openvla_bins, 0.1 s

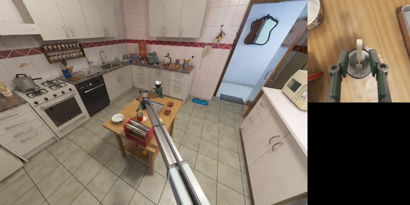R -176 85 1200, -44 45 78, 65 -44 62, 38. Base. Camera 913, 0 -82 -58

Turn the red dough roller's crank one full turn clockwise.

139 127 113 128 127 127 100 128 128 128
